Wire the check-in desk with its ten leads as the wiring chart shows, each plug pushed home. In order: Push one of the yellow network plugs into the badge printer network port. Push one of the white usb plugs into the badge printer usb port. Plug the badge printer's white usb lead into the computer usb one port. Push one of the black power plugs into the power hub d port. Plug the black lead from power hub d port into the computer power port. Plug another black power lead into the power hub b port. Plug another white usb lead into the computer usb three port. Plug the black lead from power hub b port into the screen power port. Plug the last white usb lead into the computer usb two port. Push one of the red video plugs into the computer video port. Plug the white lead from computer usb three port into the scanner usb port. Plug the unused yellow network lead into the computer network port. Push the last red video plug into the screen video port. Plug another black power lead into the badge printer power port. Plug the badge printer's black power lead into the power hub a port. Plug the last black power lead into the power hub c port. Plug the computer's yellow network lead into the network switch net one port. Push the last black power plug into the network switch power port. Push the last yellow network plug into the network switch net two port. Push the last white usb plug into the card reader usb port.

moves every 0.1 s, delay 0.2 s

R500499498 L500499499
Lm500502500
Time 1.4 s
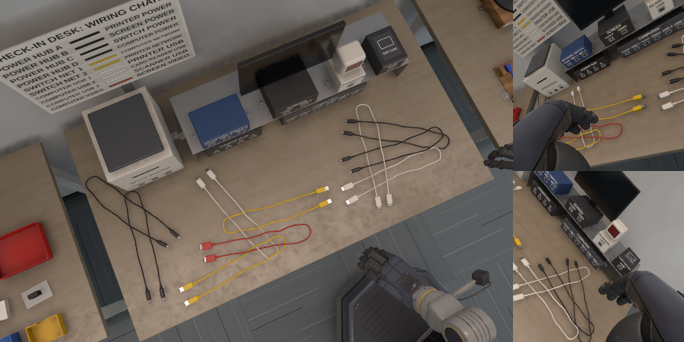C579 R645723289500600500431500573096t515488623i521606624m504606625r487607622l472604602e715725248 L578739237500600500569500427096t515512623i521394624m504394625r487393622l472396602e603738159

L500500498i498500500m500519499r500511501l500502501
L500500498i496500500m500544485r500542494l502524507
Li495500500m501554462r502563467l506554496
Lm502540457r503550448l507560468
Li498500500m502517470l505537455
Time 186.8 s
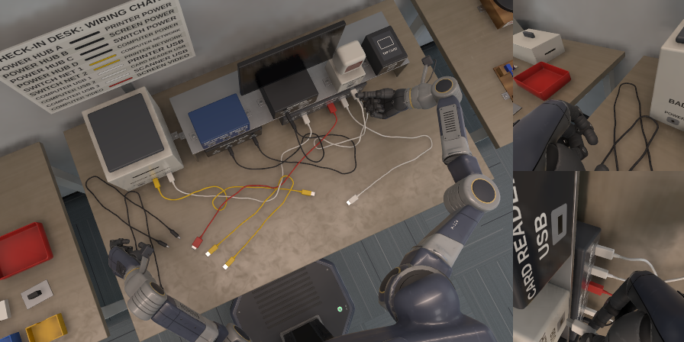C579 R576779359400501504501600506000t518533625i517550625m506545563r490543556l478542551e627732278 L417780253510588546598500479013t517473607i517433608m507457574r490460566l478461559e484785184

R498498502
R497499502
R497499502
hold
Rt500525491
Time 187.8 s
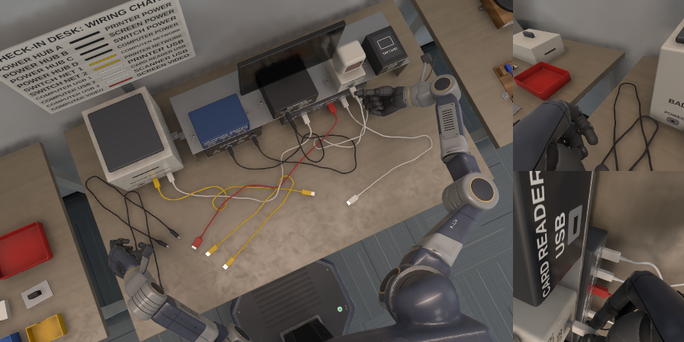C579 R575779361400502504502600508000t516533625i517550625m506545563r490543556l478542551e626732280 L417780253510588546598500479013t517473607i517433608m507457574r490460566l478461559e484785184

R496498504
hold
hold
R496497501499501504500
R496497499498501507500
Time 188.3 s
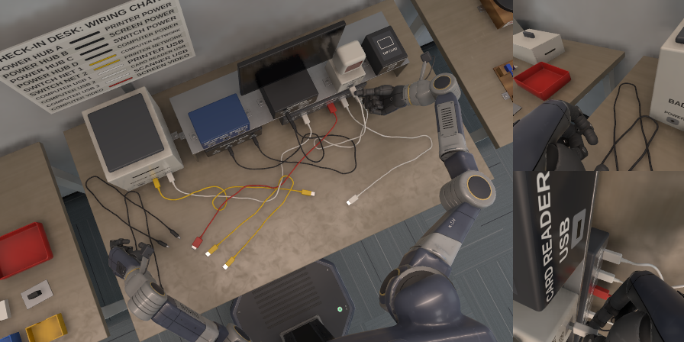C579 R575779362400502504502600507000t515533625i517551625m506545563r490543556l478542551e624732281 L417780253510588546598500479013t517473607i517433608m507457574r490460566l478461559e484785184

R496497501498500506500
R495496503499500504500
R495496503
R495496503
hold
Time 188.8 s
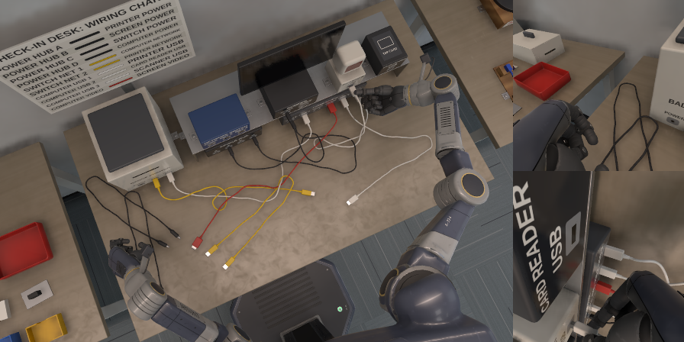C579 R575779362400494504494600504000t515533625i517551625m506545563r490543556l478542551e621734282 L417780253510588546598500479013t517473607i517433608m507457574r490460566l478461559e484785184

hold
R495497505
R494497506
R494496507
R494495507
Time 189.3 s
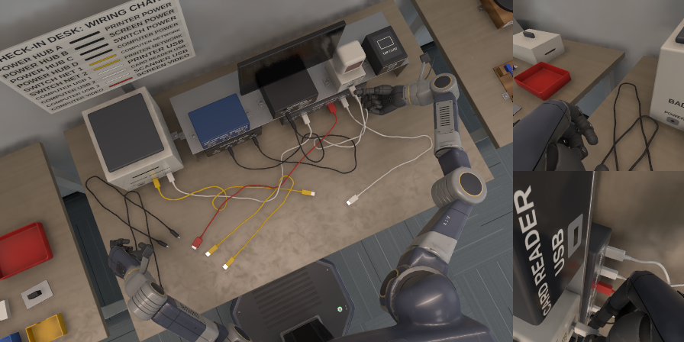C579 R575779363400494504494600504000t513533625i517551626m506545563r490543556l478542551e620734284 L417780253510588546598500479013t517473607i517433608m507457574r490460566l478461559e484785184

R494496506t507524492
hold
Rt507525491
hold
hold
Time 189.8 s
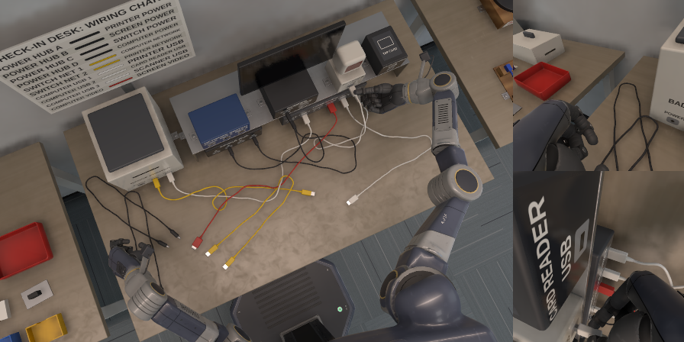C579 R575779364400494504494600504000t510534625i517552626m506545563r490543556l478542551e618733285 L417780253510588546598500479013t517473607i517433608m507457574r490460566l478461559e484785184

R494495502
R494494500
R494494501
R493494503
R492494504
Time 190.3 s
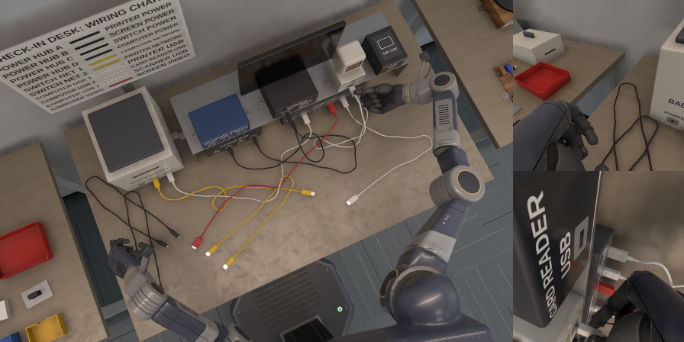C579 R574779363400494504494600504000t510534625i516552626m506545563r490543556l478542551e619733284 L417780253510588546598500479013t517473607i517433608m507457574r490460566l478461559e484785184

R492494505
R492494505
hold
hold
R495496502t509531486i507466481
R498497499t509533485i508464480
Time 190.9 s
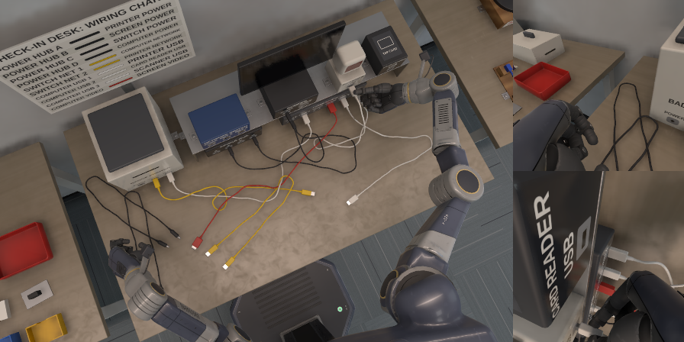C579 R574778364400495504495600504000t509535624i516552626m506545563r490543556l478542551e618733285 L417780253510588546598500479013t517473607i517433608m507457574r490460566l478461559e484785184

R498497498i508464479
R498497498t506526490i506472486
Rt502509498i502490497
Rt500499500i500501500
Rt500498500i500502500
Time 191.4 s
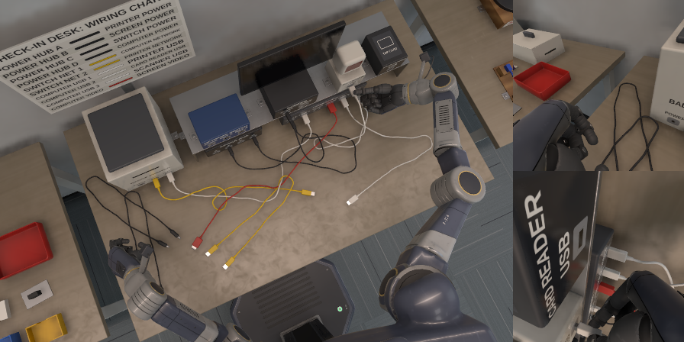C579 R574779363400494504494600504000t511535625i516553626m506545563r490543556l478542551e620734283 L417781253510588546598500479013t517473607i517433608m507457574r490460566l478461559e484785184

Rt500497500i500502500
Rt500496500i500503500
Rt502497500i499506499m500498503r500498504l501498502
Rt503501500i499506499m500499504r500499504l501498505
Rt503503500i499503500m500499507r500498507l501498505
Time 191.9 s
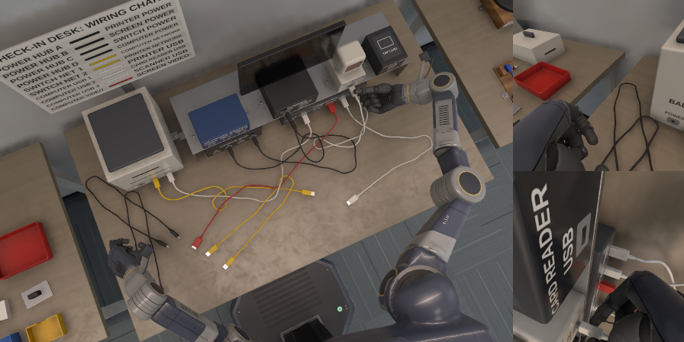C579 R574778363400494504494600505006t511530625i516558626m507545564r490542557l478541552e620734283 L417781253510588546598500479013t517473607i517433608m507457574r490460566l478461559e484785184

Rt503503500m500500504l500500502
R500499498t502502500i500499500r500500503l500500502
R500498496498501499500m500500502r500500502
R500498495496502497500r500500502l501499503
R500498494496503497500m500500502r500500502l500500502
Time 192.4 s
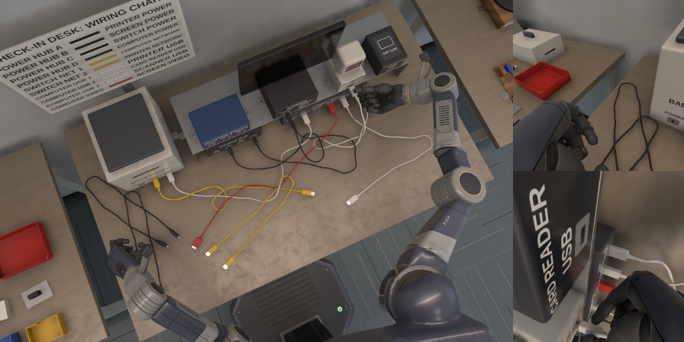C579 R574778363400494505494600503004t515533625i516560626m507544570r490541564l478539557e621734283 L417781253510588546598500479013t517473607i517433608m507457574r490460566l478461559e484785184

R499498494496503497500m500500502l500500502
Rm500500502e505493499
Rm500500502
R500499499
Rt500505500i500496500
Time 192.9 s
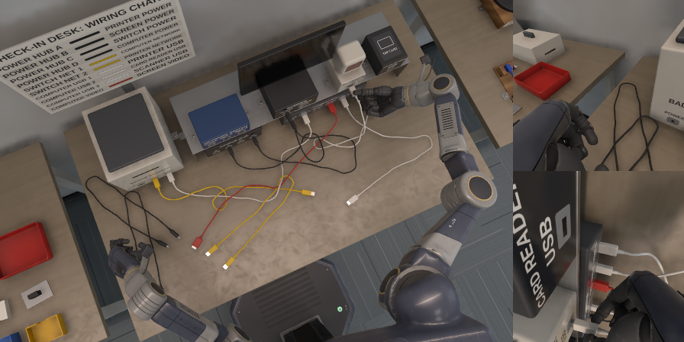C579 R574778361400499509499600498004t515533625i516560626m507544573r490541566l478539559e625731280 L417781253510588546598500479013t517473607i517433608m507457574r490460566l478461559e484785184

Rt500506500i500495500
Rt500506500i501494500
Rt500503499i500498499
Rt501514495i502486495m500500499r500500499l501500499
Rt503525488i505476488m500500497r500500497l501500497
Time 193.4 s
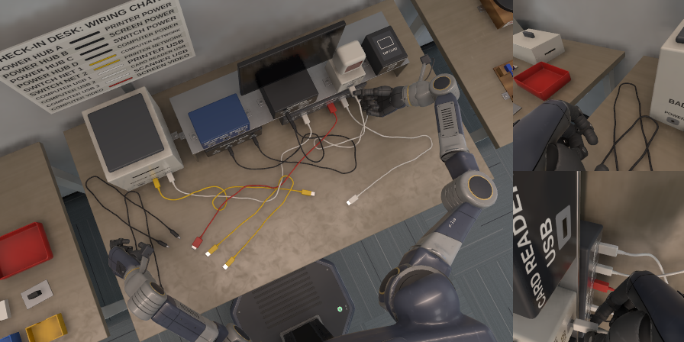C579 R574778361400499509499600498000t515536625i516557626m507544574r490541566l478539560e625731280 L417781253510588546598500479013t517473607i517433608m507457574r490460566l478461559e484785184

Rt504532484i506469483
R500500499m500500497r500500497l501501497
R499500500m500500497r500500497l501501498
R499500500t505531485m500500497l501501498
R499499499500500500500m500500497r500500497l500500498
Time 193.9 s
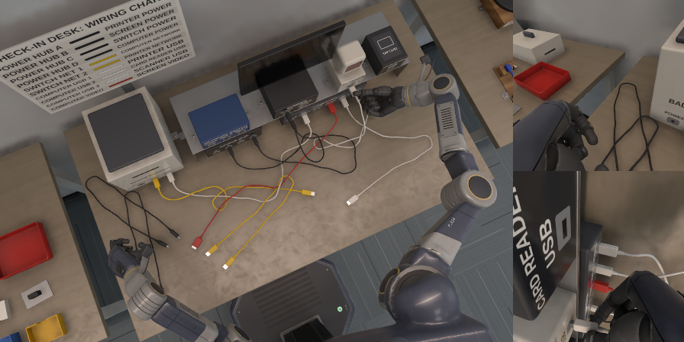C579 R574778362400499509499600498000t514539624i517556625m507544570r490541562l479540556e624731281 L417781253510588546598500479013t517473607i517433608m507457574r490460566l478461559e484785184

hold
Rm500500497r500501497l500500498
hold
R499497500m500500497r500501498l500501498
R499495500
R499494501
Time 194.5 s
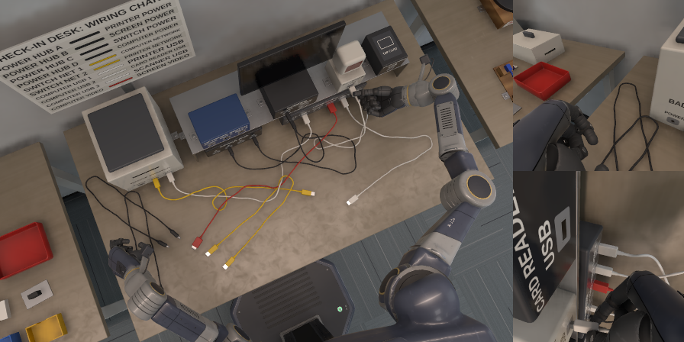C579 R574778362400499509499600498000t514539624i517556625m507544565r490541558l479540552e624731281 L417781253510588546598500479013t517473607i517433608m507457574r490460566l478461559e484785184

R498494502t506530485m500501499r500501499l500501499
R496495503
R495495505
R494495507
R493495509
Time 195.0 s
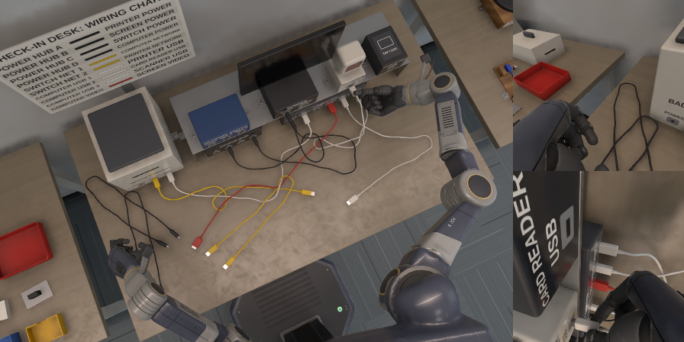C579 R574777362400499508499600497000t514540624i516557626m507545563r490542556l478542551e624731282 L417780253510588546598500479013t517473607i517433608m507457574r490460566l478461559e484785184

hold
hold
hold
Rt508528486r500501500
hold
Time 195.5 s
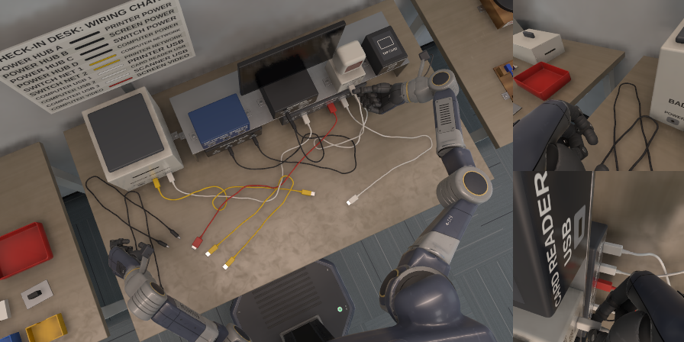C579 R573777363400500508499600497000t513540623i516557626m507545563r490542556l478542551e622730283 L417780253510588546598500479013t517473607i517433608m507457574r490460566l478461559e484785184

Rt509529485i507466481
R498497500
R499499497t507524490i506473487
R499499497t501509497i502490497
Rt498500500i500501500
Rt499499499i500503500
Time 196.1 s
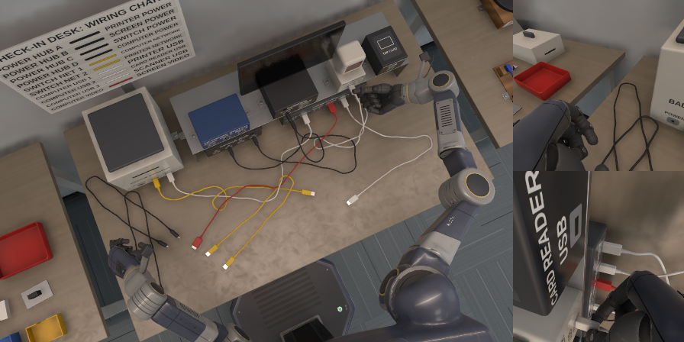C579 R573777363400499509499600497000t515539624i516557626m507545563r490543556l478542551e624731282 L417781253510588546598500479013t517473607i517433608m507457574r490460566l478461559e484785184

Rt499498499i499503499
Rt499496500i499504500
Rt500494501i499504500m500498503r500498503l500498504
Rt501495501i500501500m500497505r500499503l500499503
R502499499t502494501i500502500m499499507r500498506l501498505
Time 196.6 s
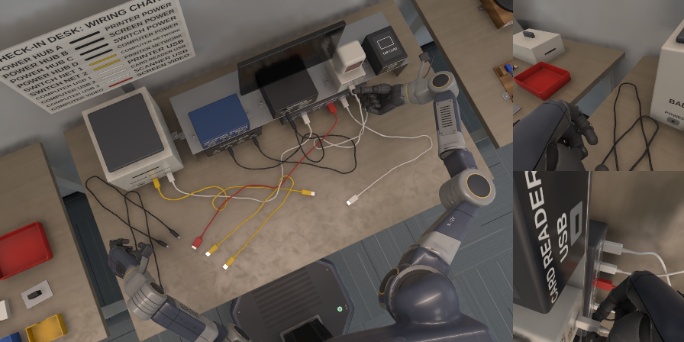C579 R573777363400499509499600498004t513534624i515563626m507544564r490543557l478541552e624731281 L417781253510588546598500479013t517473607i517433608m507457574r490460566l478461559e484785184

R508499498t501494500i500503500r500500504l501499503
R517498495i500503500m500500504r500500504
R531491483501498498500m500500502r500500502l500500502
R540483470502494496500m500500502r500500502
R533479458504490493500m500500502l500500502e534482471
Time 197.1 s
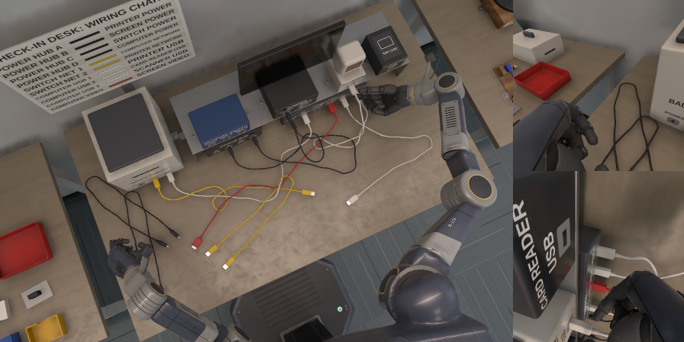C579 R581776359400500507500600498013t514527624i515566626m506542571r490541563l479539557e628730278 L417781253510588546598500479013t517473607i517433608m507457574r490460566l478461559e484785184

R516480451506486490500m500501502r500499502e534477467
R492488449507483488500l500500502
R473496452508481488500m500501501
R465501455510480488500
R464502457512479488500e508487489
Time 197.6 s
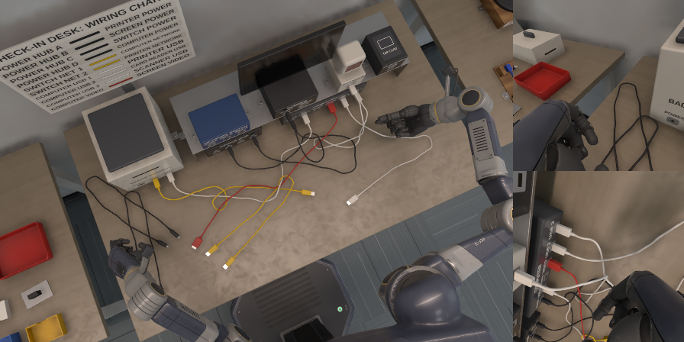C579 R585769333404519482517598512013t514527624i515567626m506543574r490540566l478539560e643721262 L417780253510588546598500479013t517473607i517433608m507457574r490460566l478461559e484785184

R463502457513478489500e505485494
R463504458515477490500e502489498
R462511464516477491500e498493505
R461518469516477492500e494498512
R459522473517477493500e490502518
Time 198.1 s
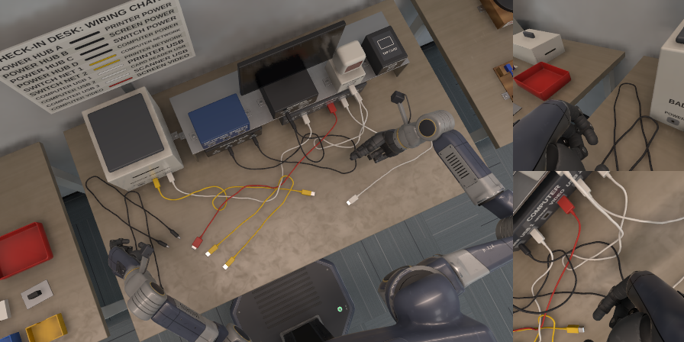C579 R565774310424547454524585547013t514527624i515567626m506544574r490540566l478539560e646715259 L417780253510588546598500479013t517473607i517433608m507457574r490460566l478461559e484784184

R458522475518477495500e488502521
R458516471519477497500e486502521
R457509466519477498500e485500522
R457505464519478500500e483501523
R458505463519478502500e479505524
